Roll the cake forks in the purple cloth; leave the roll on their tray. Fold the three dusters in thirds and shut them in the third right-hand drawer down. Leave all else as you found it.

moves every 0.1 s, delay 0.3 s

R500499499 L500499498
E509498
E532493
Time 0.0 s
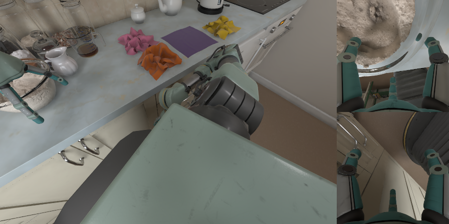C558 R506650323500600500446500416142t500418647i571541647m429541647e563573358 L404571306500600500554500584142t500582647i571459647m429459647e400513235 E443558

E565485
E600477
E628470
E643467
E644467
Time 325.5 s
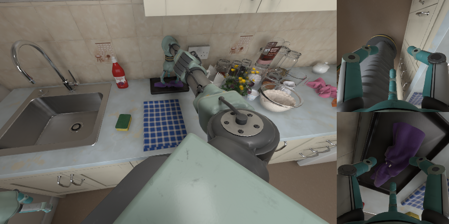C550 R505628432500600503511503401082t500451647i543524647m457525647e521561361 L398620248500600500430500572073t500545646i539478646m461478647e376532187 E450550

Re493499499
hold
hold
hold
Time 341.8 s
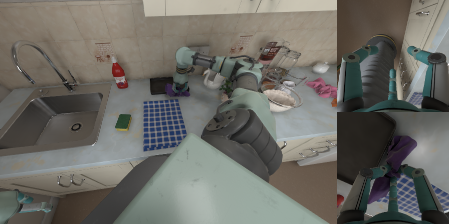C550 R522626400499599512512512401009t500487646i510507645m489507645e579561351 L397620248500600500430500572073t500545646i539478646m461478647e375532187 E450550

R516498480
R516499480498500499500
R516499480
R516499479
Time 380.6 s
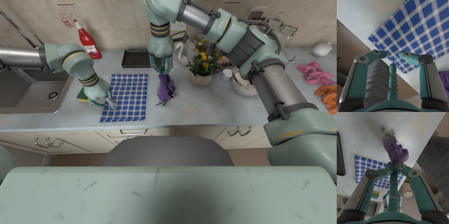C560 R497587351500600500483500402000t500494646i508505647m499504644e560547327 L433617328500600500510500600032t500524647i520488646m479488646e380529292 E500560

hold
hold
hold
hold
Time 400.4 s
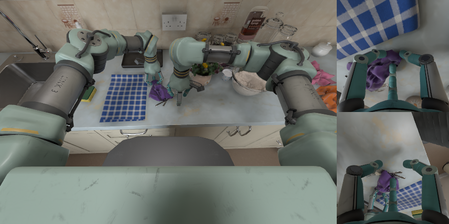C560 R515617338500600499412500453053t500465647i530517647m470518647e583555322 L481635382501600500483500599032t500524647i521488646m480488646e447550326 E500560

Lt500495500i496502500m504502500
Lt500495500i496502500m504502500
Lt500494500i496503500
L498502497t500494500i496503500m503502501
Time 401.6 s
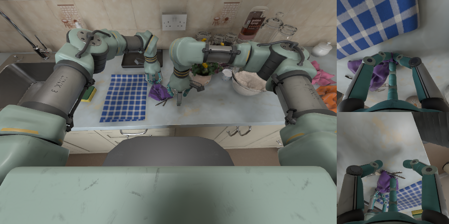C560 R515617338500600499412500453053t500465647i530517647m470518647e583555322 L481635382500600500483500599008t500507648i510494648m486491646e447549326 E500560

Lt500475484i471517477m527517481
L499502497t500465473i460523460m537522466
Lt500465472i460524458m536522465
Lm535521466
L499502497i461524459
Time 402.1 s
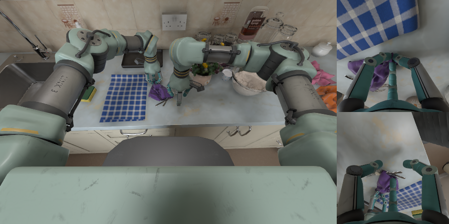C560 R515617338500600499412500453053t500465647i530517647m470518647e583555322 L481635382500600500483500599003t500505647i509494647m489493645e447549326 E500560

hold
hold
hold
hold
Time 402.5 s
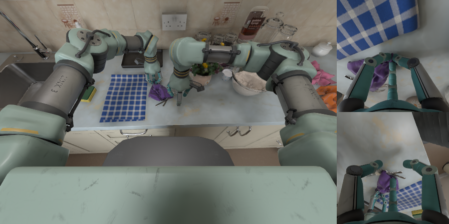C560 R515617338500600499412500453053t500465647i530517647m470518647e583555322 L481635382500600500483500599003t500505647i508494647m490493645e447549326 E500560

L499503497
hold
hold
L499502497
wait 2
L499503497
hold
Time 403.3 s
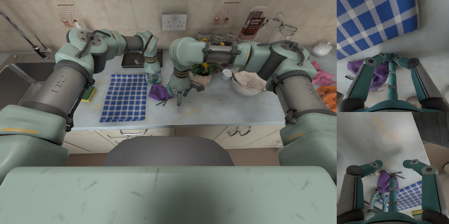C560 R515617338500600499412500453053t500465647i530517647m470518647e583555322 L481635382500600500483500599003t500505647i508494647m490493645e447549326 E500560

hold
hold
hold
L499498498
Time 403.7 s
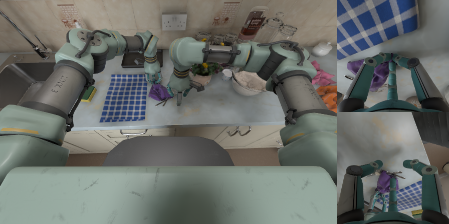C560 R515617338500600499412500453053t500465647i530517647m470518647e583555322 L481635382500600500483500599003t500505647i508494647m490493645e447549326 E500560

L499496499
L499491500
L499485502
L499481504503500500500
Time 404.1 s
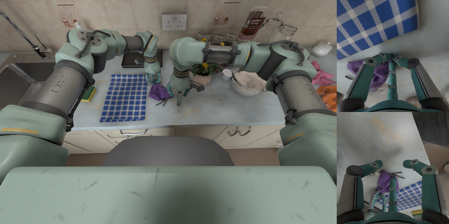C560 R515617338500600499412499453053t500465647i530517647m470518647e583555322 L481635382500600499483501599003t500505647i508494647m490492645e447549326 E500560

L500478506505500500500
L500478506506500500500
L501480507507500500500t500467473
L501480508507499500500
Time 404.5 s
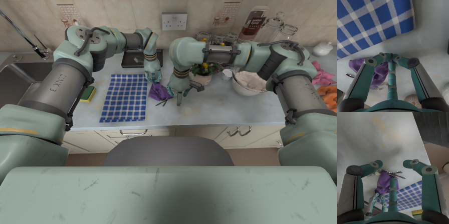C560 R515617338500600499412500453053t500465647i530517647m470518647e584555322 L481631383500600501483499599002t500505647i508494647m491492645e446546325 E500560

L501479508508499500500
L500480509507499500500
L499480509507500499500
L499481508506500499500
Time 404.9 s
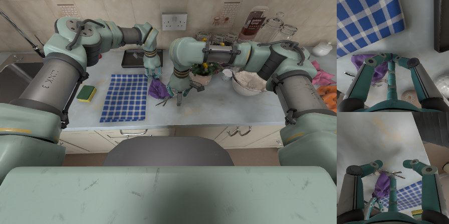C560 R515617338500600499412500453053t500465647i530517647m470518647e584555322 L482626386500600509483491598002t500505647i508494647m491491645e445542326 E500560

L499488503505500500500
hold
L500497499
hold
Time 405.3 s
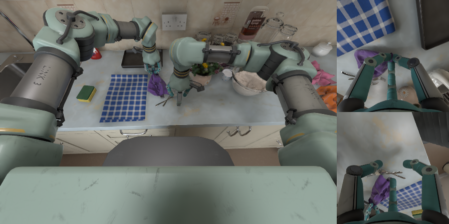C560 R515617338500600499412500453053t500465647i530517647m470518647e584555322 L481620390500599517482483597002t500505647i508494647m492491645e443538325 E500560

hold
hold
hold
hold
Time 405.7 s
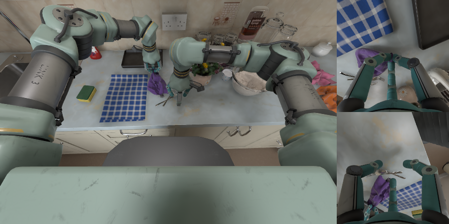C560 R515617338500600499412500453053t500465647i530517647m470518647e584555322 L481620390500598517482483597002t500505647i508494647m492491645e443538325 E500560

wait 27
R495500501501500502500
R488501505501500503500
R479503509500500505500
R472504513500500506500
R469505515500500506500
R467505515501500507500
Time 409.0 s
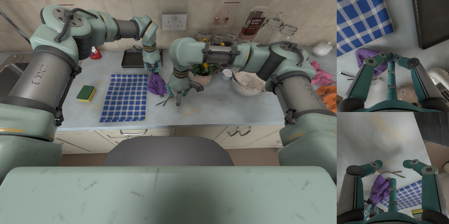C560 R513617339498600500412498453053t500465647i530517647m470518647e581557322 L481620390500598517482483597002t500505647i508494647m492491645e442538325 E500560

R467504515501500507500
R468505515501500507500
R468505515501500507500
R469506514501500507500
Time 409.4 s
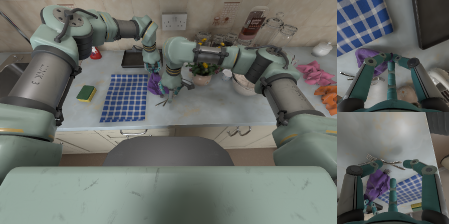C560 R502619345490600499412491453053t500465647i530517647m470518647e574561323 L481620390500598517482483597002t500505647i508494647m492491645e443538325 E500560

R474511512501500506500
R481516509501500505500
R490520504
R496518501
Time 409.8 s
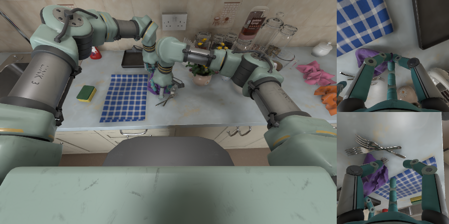C560 R491621350482598500413484453053t500465647i530517647m470518647e566566323 L481620390500598517482483597002t500505647i508494647m492491645e443538325 E500560

R499512499
hold
R500500498
hold
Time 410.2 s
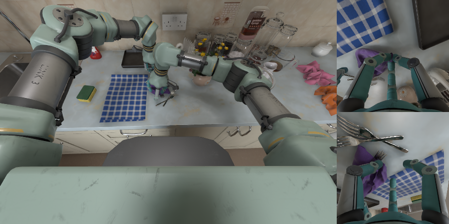C560 R487628352479598500414482453053t500465647i530517647m470518647e563571322 L482620390500598517482483597002t500505647i508494647m492491645e443537325 E500560

hold
hold
hold
hold
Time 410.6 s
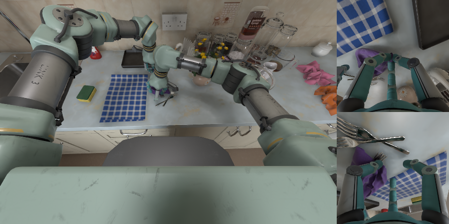C560 R487629352479598500414482453053t500465647i530517647m470518647e563571322 L481620390500598517482483597002t500505647i508494647m492491645e443538325 E500560

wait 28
R501499499
R501501498
R502504498
R502505497
R502505498
R501505498
R501506499
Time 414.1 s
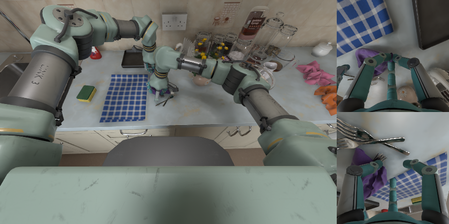C560 R487631352479598500414482453053t500465647i530517647m470518647e564572322 L482620390500598517482483597002t500505647i508494647m492491645e443538325 E500560

R500506498
R500506498
R500506498
R500507498t500499500
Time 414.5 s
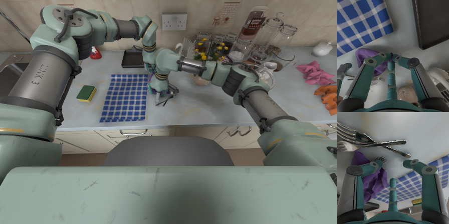C560 R487633352479598500414482453053t500466647i530517647m470518647e564574321 L481620390500598517482483597002t500505647i508494647m492491645e443538325 E500560

R500498499
Rt500497501
hold
hold
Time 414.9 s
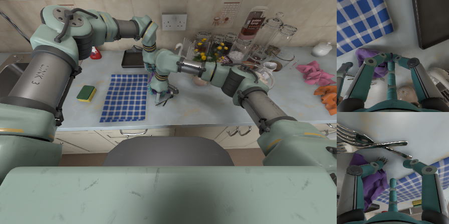C560 R487633352480598501414482453052t500467646i530517647m470518647e563574321 L481620390500598517482483597002t500505647i508494647m492491645e443538326 E500560

R500499498t500498501
hold
hold
hold
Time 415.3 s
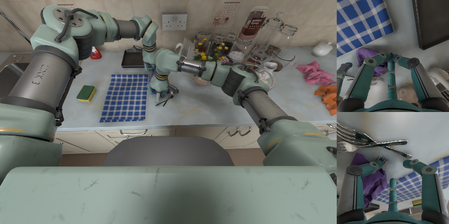C560 R487633352479598501414482453053t500466647i530517647m470518647e563574321 L482620390500598517482483597002t500505647i508494647m492491645e443538325 E500560

Rt500498500
R500500498
R500501498
hold
R500502498
Rt500499501
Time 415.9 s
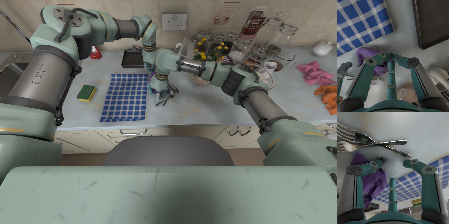C560 R487633352479598501414482453053t500465646i530517647m470518647e563574321 L481620390500598517482483597002t500505647i508494647m492491645e443538325 E500560

hold
R501502498
hold
hold
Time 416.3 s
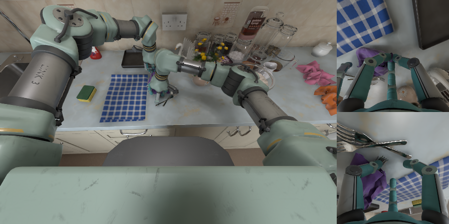C560 R487633352479598501414482453053t500466646i530517647m470518647e563574321 L481620390500598517482483597002t500505647i508494647m492491645e443538325 E500560

R500502498
L500498499501500500500
L499497501502500500500
Rt500497501 L498496503503500500500
L498495504504500500500
L498495504504500500500
L498495504504500500500
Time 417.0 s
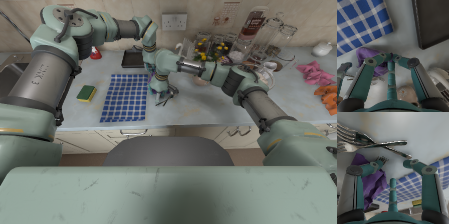C560 R487633352480598501414482453053t500466646i530517647m470518647e563574321 L481620391500598519482481597002t500505647i508494647m492491645e442537325 E500560

L498495504504500500500
L498495505504500500500
L497495505504500500500
Rt500497501 L498496505504500500500
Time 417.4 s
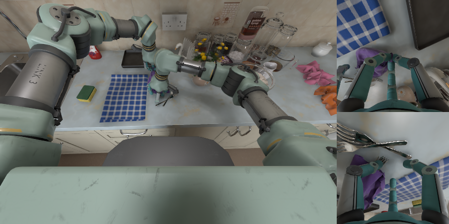C560 R487633352480598501414482453053t500466646i530517647m470518647e563574321 L481618393500597523482477596002t500505647i508494647m492491645e441536325 E500560

L498496504504500500500
L498495505504500500500
L498495505504500500500
L498495505504500500500
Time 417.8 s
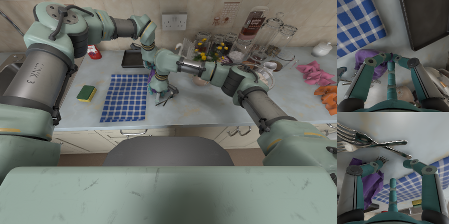C560 R487633352479598501414482453053t500466646i530517647m470518647e563574321 L480618395500596527482473595002t500505647i508494647m492491645e440536325 E500560

L498496504504500500500
Rt500496501 L498495505504500500500
L498495505504500500500
L498495505504500500500
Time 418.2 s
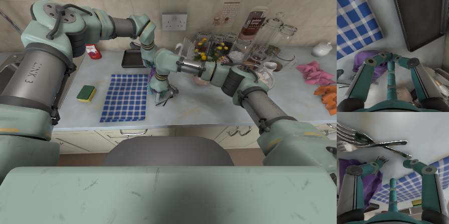C560 R487633352479598501414482453053t500466646i530517647m470518647e563574321 L480616397500595531483469594002t500505647i508494647m492491645e440535325 E500560

L497496505504500500500
L497495505505500500500
L497495506505499500500
L497495506505500500500
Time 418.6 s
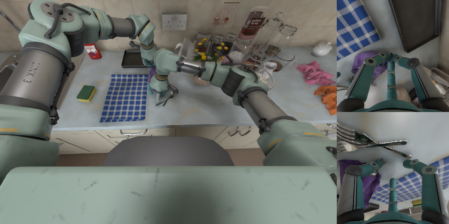C560 R487633352479598501414482453053t500465646i530517647m470518647e563574321 L479615399500594535483465592002t500504647i508494647m492490645e439535325 E500560

L496495506504500500500
Rt500498501 L495496506504500500500
L496496505504499500500
R500501499 L498496504504500500500m532524467
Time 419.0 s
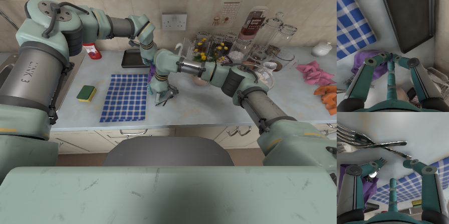C560 R487633352479598501414482453054t500464647i530517647m470518647e563574321 L478614402500591541483460590002t500504646i508494647m492490645e437534325 E500560

L499495504504500500500
Rt500499501 L499496503504500500500
L499495504504500500500
L499496504504500500500
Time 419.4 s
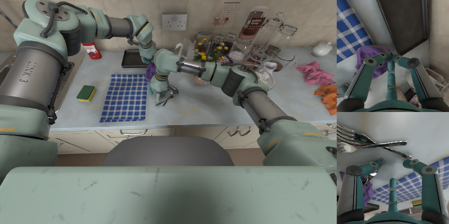C560 R487633352479598501414482453054t500464647i530517647m470518647e563574321 L477613404500590544482456588002t500504646i508494647m492490645e437534325 E500560

Rt500499500 L498495504504500500500
L498496504504500500500
L498496504504500500500
L498496504504500500500
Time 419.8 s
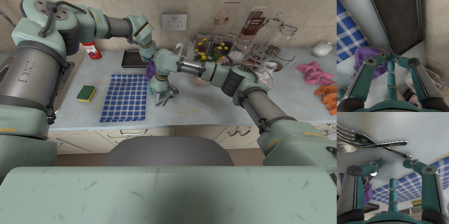C560 R487633352479598501414482453053t500465647i530517647m470518647e563574321 L477612406500587548482452586002t500504646i508494647m492490644e437534324 E500560

L498496504504500500500
L498495504504500500500
L498495504504500500500
L498496504504500500500
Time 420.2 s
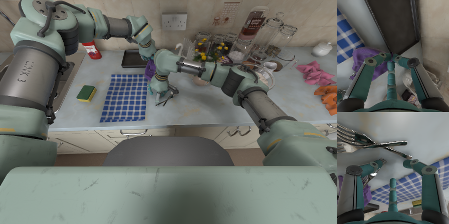C560 R487633352479598501414482453053t500465647i530517647m470518647e563574321 L476611408500585552482449584002t500504646i508494647m493491644e436534324 E500560

L498496504
L499497502502500500500
hold
hold
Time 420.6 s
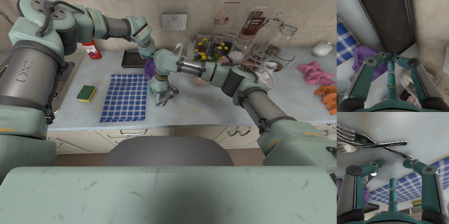C560 R487633352479598501414482453053t500465647i530517647m470518647e563574321 L475609410500583556482444581002t500504646i508494647m493491644e435534324 E500560

hold
hold
Rt500499500
hold
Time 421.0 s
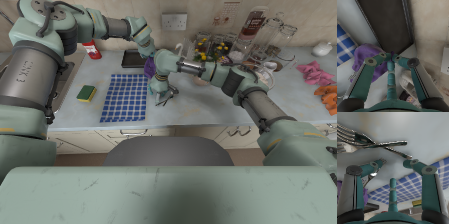C560 R487634352479598501414482453053t500465646i530517647m470518647e563574321 L475609411500582557483444581002t500504646i508494647m493491644e435534324 E500560

hold
Rt500500501
hold
hold
hold
hold
hold
hold
Rt500499500
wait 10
Rt500499501
hold
hold
hold
hold
hold
